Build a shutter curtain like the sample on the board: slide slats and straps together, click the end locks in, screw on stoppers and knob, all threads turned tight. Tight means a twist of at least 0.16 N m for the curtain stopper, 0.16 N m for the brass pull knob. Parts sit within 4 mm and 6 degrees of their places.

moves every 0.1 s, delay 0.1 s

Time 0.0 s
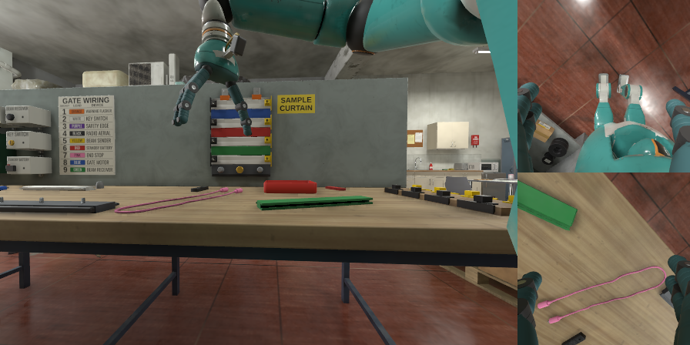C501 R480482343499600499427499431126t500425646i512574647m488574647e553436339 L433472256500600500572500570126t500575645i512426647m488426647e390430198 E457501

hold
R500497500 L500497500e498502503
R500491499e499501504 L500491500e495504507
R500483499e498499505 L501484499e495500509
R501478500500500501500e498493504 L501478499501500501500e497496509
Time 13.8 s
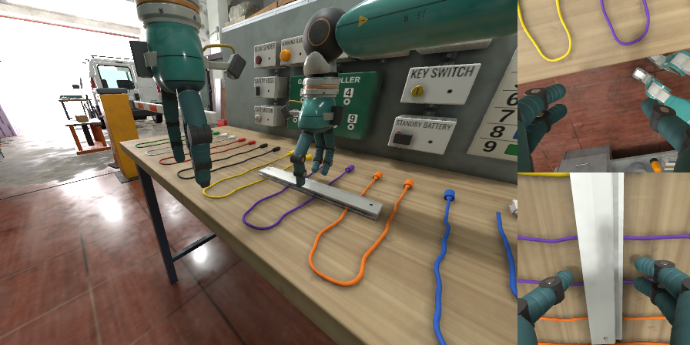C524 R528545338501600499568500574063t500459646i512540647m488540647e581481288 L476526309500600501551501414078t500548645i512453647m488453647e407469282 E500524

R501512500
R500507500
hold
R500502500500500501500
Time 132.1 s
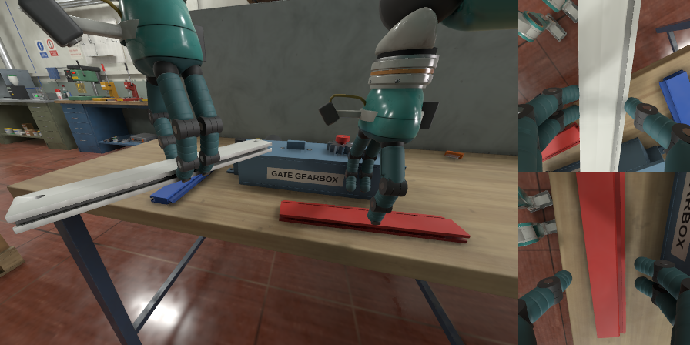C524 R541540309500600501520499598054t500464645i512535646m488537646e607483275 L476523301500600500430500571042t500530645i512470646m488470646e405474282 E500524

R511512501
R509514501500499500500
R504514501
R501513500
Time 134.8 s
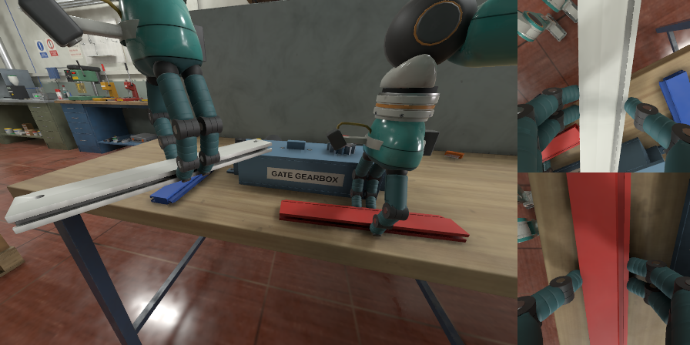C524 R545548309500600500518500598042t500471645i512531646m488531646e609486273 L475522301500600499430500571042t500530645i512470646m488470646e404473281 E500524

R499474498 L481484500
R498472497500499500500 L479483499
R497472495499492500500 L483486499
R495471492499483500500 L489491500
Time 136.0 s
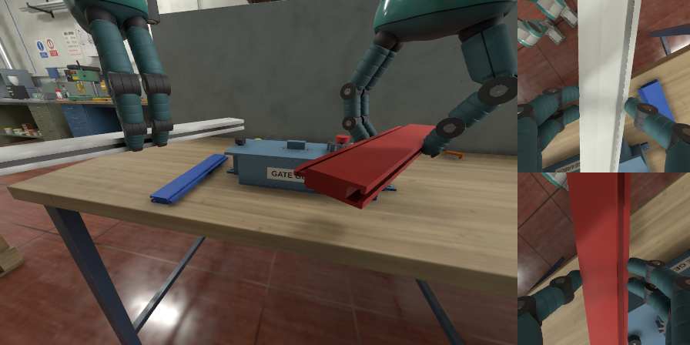C524 R537514298500600500430500572042t500471645i512531646m488531646e606470276 L466514301500600499430500571042t500530645i512470646m488470646e397469277 E500524

hold
hold
hold
B503502504
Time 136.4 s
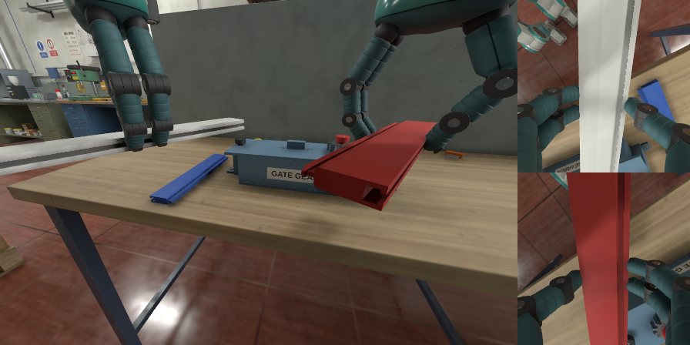C524 R537514298500600500430500571042t500471645i512531646m488531646e606470276 L466514301500600499430500571042t500530645i512470646m488470646e397469277 E500524

B507505510
B512509518
B517513526
B521517533
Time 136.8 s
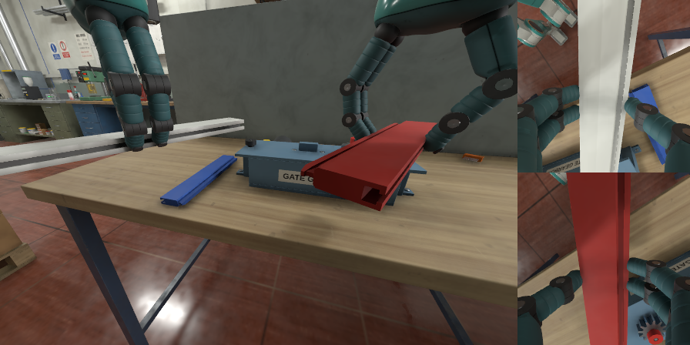C524 R537514298500600500430500571042t500471645i512531646m488531646e606470277 L466514301500600500430500571042t500530645i512470646m488470646e397469277 E500524

B525520539
B529523545
B533526552
B537529557
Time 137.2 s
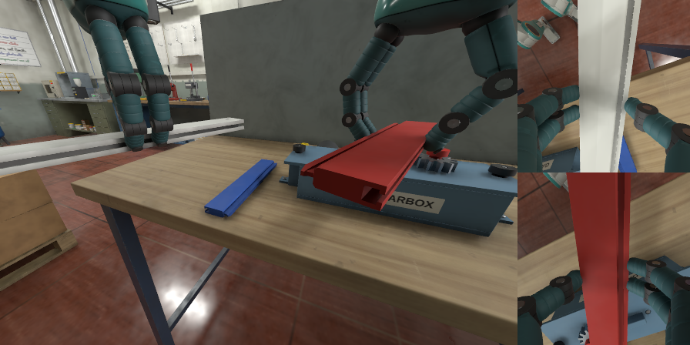C524 R537514298500600500430500571042t500471645i512531646m488531646e609470272 L466514301500600500430500571042t500530645i512470646m488470646e400469277 E500524

B540533562
B542535566
B544537571
B546539574
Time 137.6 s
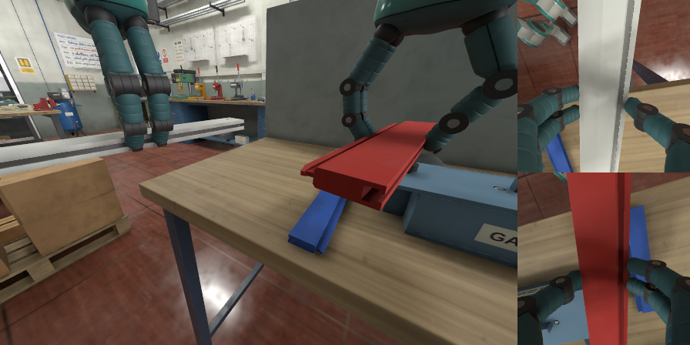C524 R537514298500600500430500571042t500471645i512531646m488531646e606470276 L466514301500600500430500571042t500530645i512470646m488470646e397469277 E500524

B548540576
B549541578
B549542579
B549542579
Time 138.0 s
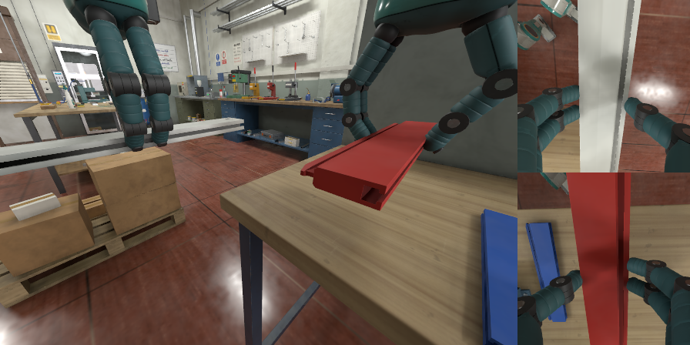C524 R537514298500600500430500571042t500471645i512531646m488531646e606470276 L466514301500600499430500571042t500530645i512470646m488470646e397469277 E500524

B549542579
B549541578
B548540576
B546538573
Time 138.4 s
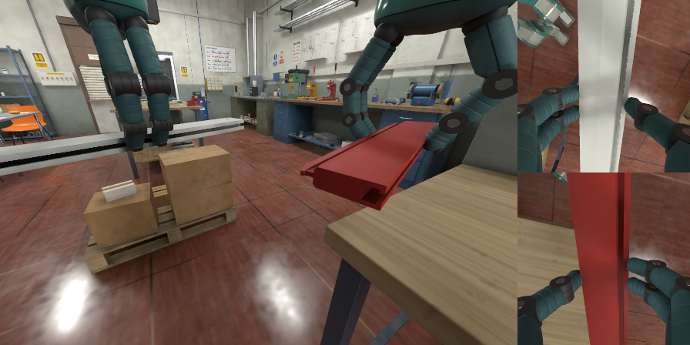C524 R537514298500600500430500571042t500471645i512531646m488531646e606470276 L466514301500600499430500571042t500530645i512470646m488470646e397469277 E500524

B544537570
B541535566
B539532561
R500499498 B536529557
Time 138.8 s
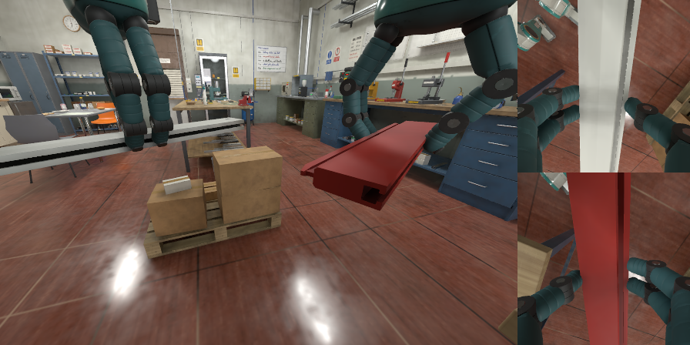C524 R537514298500600500430500571042t500471645i512531646m488531646e606470276 L466514301500600499430500571042t500530645i512470646m488470646e397469277 E500524

B533526552
B529523545
B525520538
B521516532
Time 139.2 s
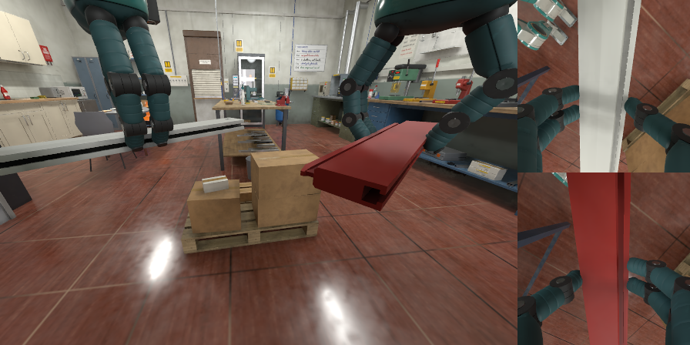C524 R537514297500600500430501571042t500471645i512531646m488531646e606470276 L466514301500600499430500571042t500530645i512470646m488470646e397469277 E500524

B516512526
B511509518
B507505510
hold
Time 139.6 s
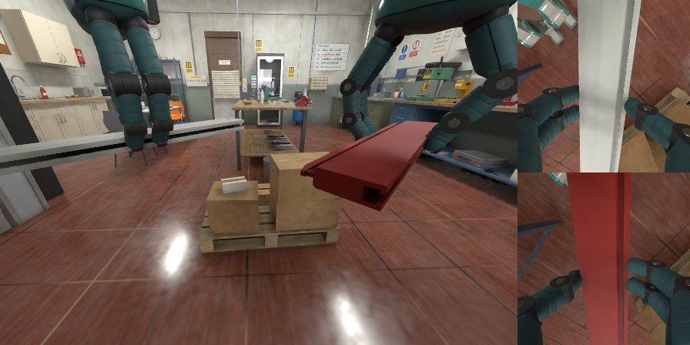C524 R537514297500600500430500571042t500471645i512531646m488531646e606470276 L466514301500600499430500571042t500530645i512470646m488470646e397469277 E500524

B504500497
B510500492
B517499487
B524499482
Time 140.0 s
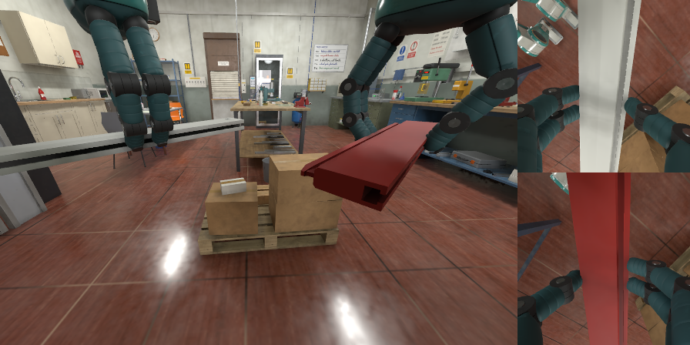C524 R537514297500600500430500571042t500471645i512531646m488531646e606470277 L466514301500600500430500571042t500530645i512470646m488470646e397469277 E500524

Rt500525491m500477493 B530499478
B536499474
B541499470
B546498466
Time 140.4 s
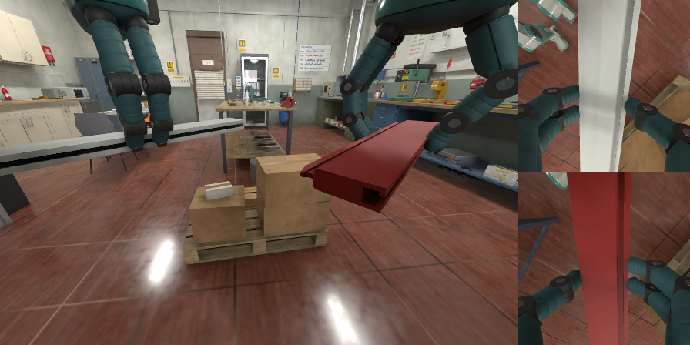C524 R537514297500600500430500571042t500471645i512531646m488531646e606470277 L466514301500600500430500571042t500530645i512470646m488470646e397469277 E500524

B550497462
B555497458
B559497456
B562496453
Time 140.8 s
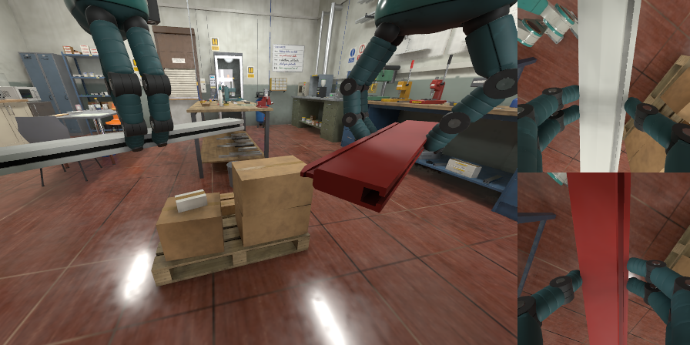C524 R537514297500600500430500571042t500471645i512531646m488531646e605470275 L466514301500600500430500571042t500530645i512470646m488470646e396469272 E500524

B565496451
B568496449
B569495448
B571495446
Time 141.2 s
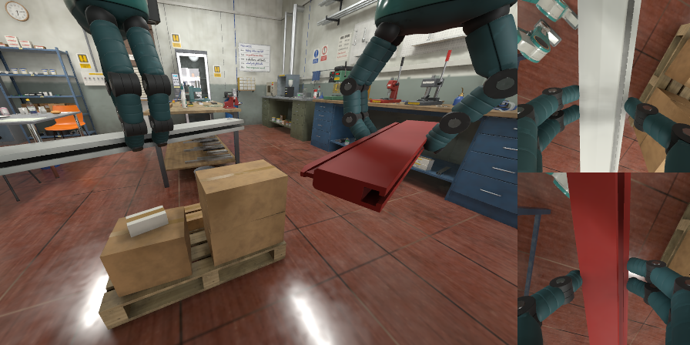C524 R537514297500600500430500571042t500471645i512531646m488531646e606470276 L466514301500600499430500571042t500530645i512470646m488470646e397469277 E500524

B571495446
B572495446
B571496447
B569496448
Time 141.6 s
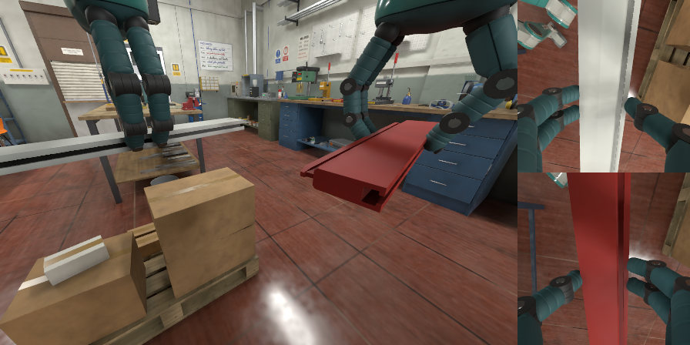C524 R537514297500600500430500571042t500471645i512531646m488531646e606470276 L466514301500600499430500571042t500530645i512470646m488470646e397469277 E500524

B568496448
B566496450
B564496452
B560496455
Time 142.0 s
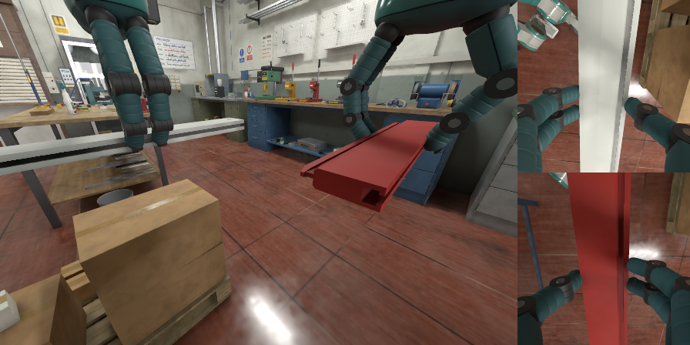C524 R537514297500600500430500571042t500471645i512531646m488531646e605470275 L466514301500600499430500571042t500530645i512470646m488470646e396469271 E500524

B557497457
B552497461
B548497464
B543498467
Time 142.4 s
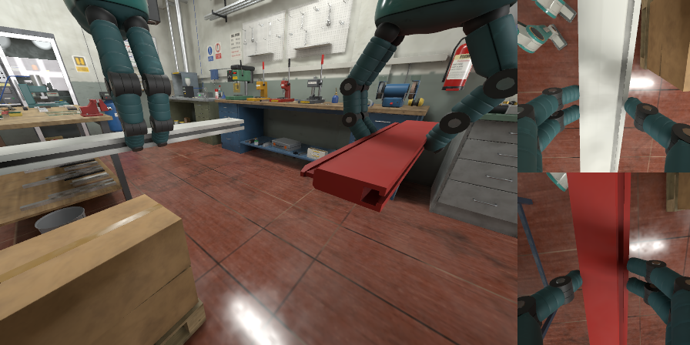C524 R537514297500600500430500571042t500471645i512531646m488531646e606470276 L466514301500600499430500571042t500530645i512470646m488470646e397469277 E500524

B537499472
B532499476
B526499481
B520499485
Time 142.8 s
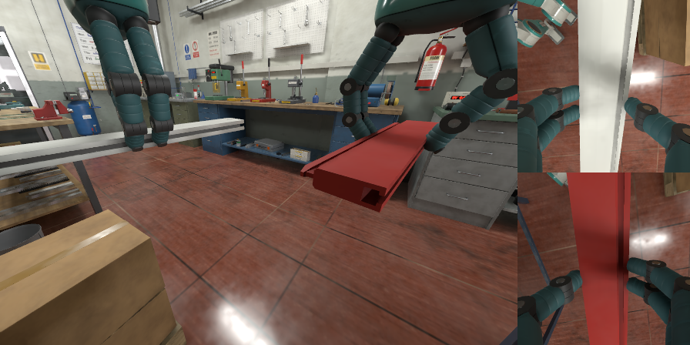C524 R537514297500600500430500571042t500471645i512531646m488531646e606470276 L466514301500600499430500571042t500530645i512470646m488470646e397469275 E500524

B513500490
B507500495
hold
hold
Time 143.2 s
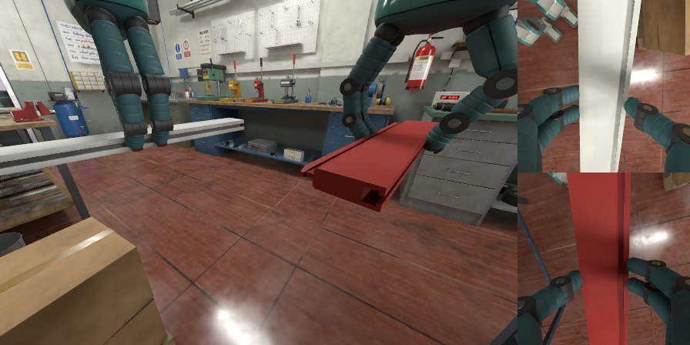C524 R537514297500600500430500571042t500471645i512531646m488531646e606470276 L466514301500600499430500571042t500530645i512470646m488470646e397469277 E500524

hold
hold
hold
B502500499
B506500497
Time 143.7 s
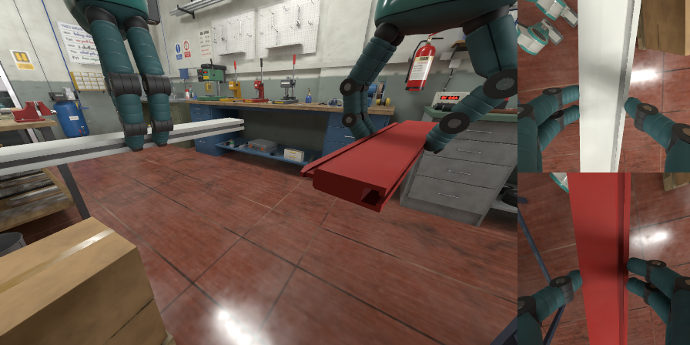C524 R537514297500600500430500571042t500471645i512531646m488531646e606470277 L466514301500600500430500571042t500530645i512470646m488470646e397469277 E500524

B512501494
B520501490
B527501486
B533501483
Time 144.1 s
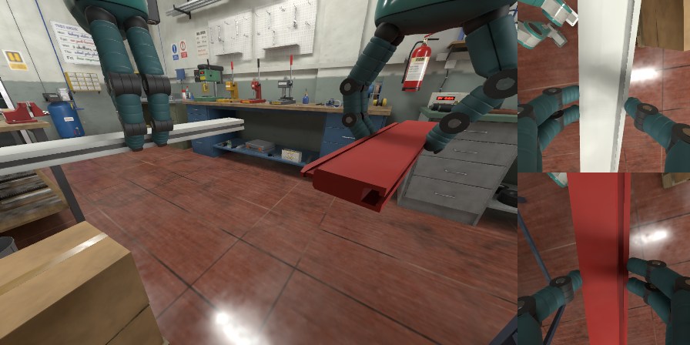C524 R537514297500600500430500571042t500471645i512531646m488531646e606470278 L466514301500600500430500571042t500530645i512470646m488470646e397469280 E500524

B538501481
B544501478
B549502475
B553502472
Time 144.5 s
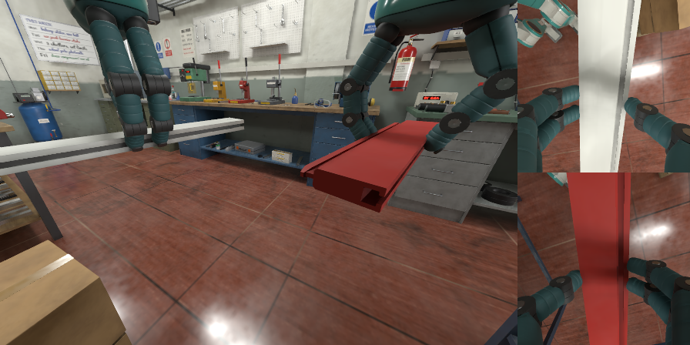C524 R537514297500600500430500571042t500471645i512531646m488531646e607470279 L466514301500600500430500571042t500530645i512470646m488470646e398469281 E500524

B558501470
B562501469
B565502467
B568502465
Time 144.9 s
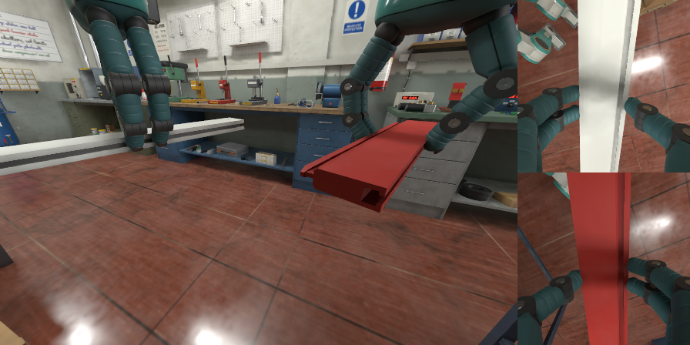C524 R537514297500600500430500571042t500471645i512531646m488531646e607470279 L466514301500600500430500571042t500530645i512470646m488470646e398469282 E500524

B569501465
B570501464
B571501464
B571501463
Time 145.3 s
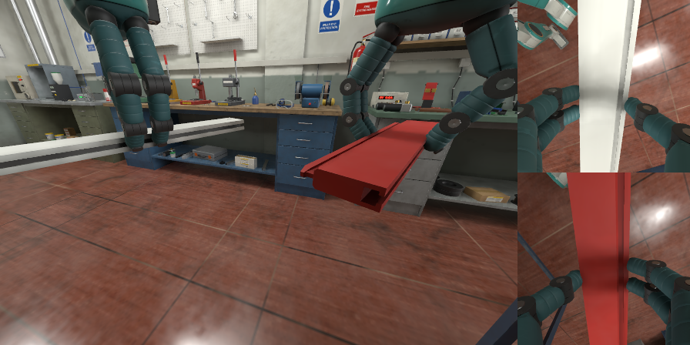C524 R537514297500600500430500571042t500471645i512531646m488531646e606470277 L466514301500600500430500571042t500530645i512470646m488470646e397469277 E500524

Li500523492m500520494 B571501464
B570502465
B568502465
B565501466
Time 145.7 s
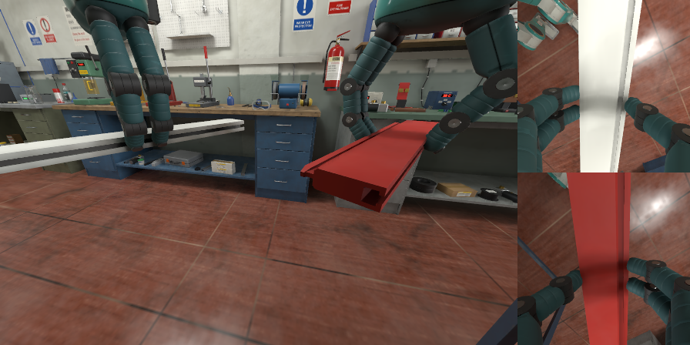C524 R537514297500600500430500571042t500471645i512531646m488531646e606470276 L466514301500600499430500571042t500530645i512471646m488470646e397469277 E500524

B562501468
B558501470
B554501473
B550502475
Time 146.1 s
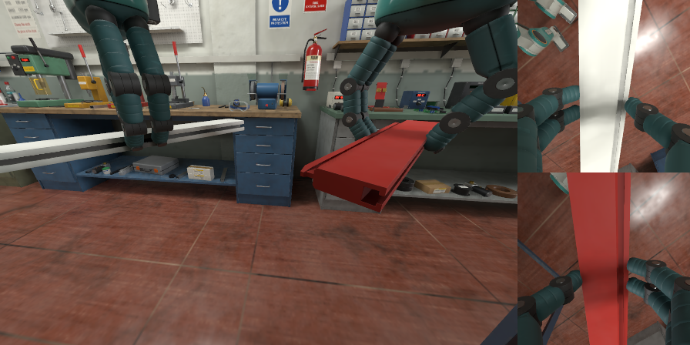C524 R537514297500600500430500571042t500471645i512531646m488531646e606470276 L466514301500600499430500571042t500530645i512471646m488470646e397469277 E500524

B544502477
B539501480
B533501483
B527501486
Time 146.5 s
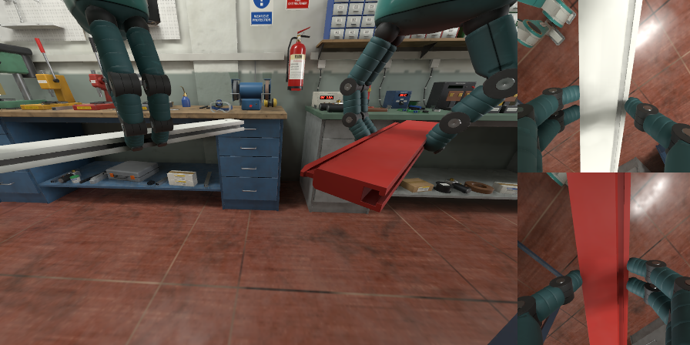C524 R537514297500600500430500571042t500471645i512531646m488531646e606470277 L466514301500600499430500571042t500530645i512471646m488470646e397469279 E500524

B520501489
B514501493
B507500497
B503500499
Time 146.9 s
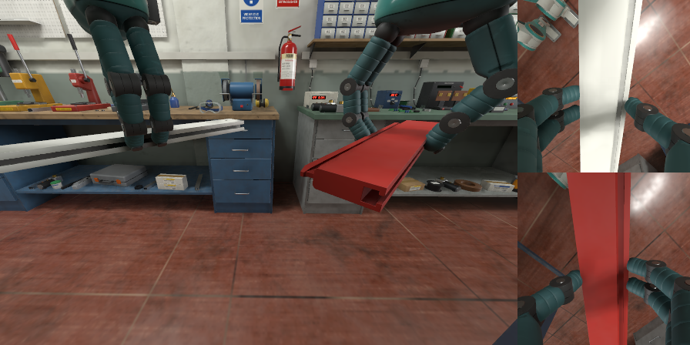C524 R537514297500600500430500571042t500471645i512531646m488531646e606470276 L466514301500600499430500571042t500530645i512471646m488470646e397469277 E500524

B503500498
B507501496
B511501493
B515501491
